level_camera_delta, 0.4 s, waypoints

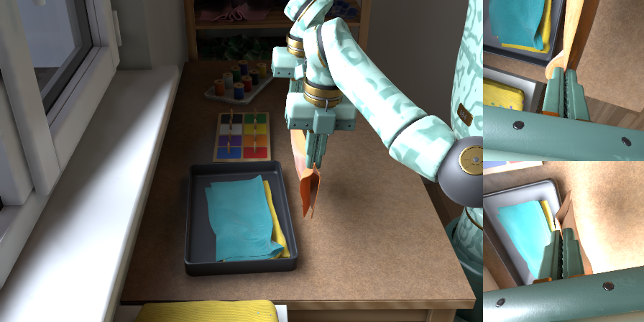R 98 518 1004, -9 100 -1, 99 10 5, 2. L 113 518 797, -8 100 -1, 99 8 6, 3. Base. Camera 715, -1 54 84, 100 3 0

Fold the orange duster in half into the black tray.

R484498496500500504498 L483498496500499499501 B500500500
